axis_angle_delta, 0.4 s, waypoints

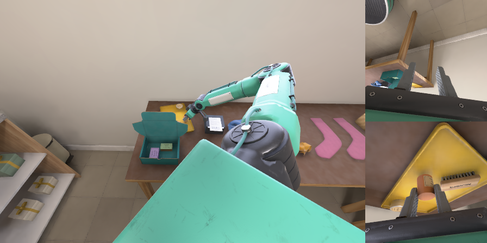R 511 -622 54, 50 6 -86, -11 99 0, 31. L 679 326 229, 1 -57 -82, 100 1 0, 40. Base. Head -52 46. Camera 105 -65 739, 42 -54 -73, -79 -62 0

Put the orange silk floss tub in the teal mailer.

right position: -0.7 -0.1 4.6; rotation: -0.78 -0.62 -0.12 0.4; gripper: 2.8
left position: 0.0 0.0 0.0; rotation: 0.15 -0.60 0.78 0.2
base: 0.0 0.0 0.0
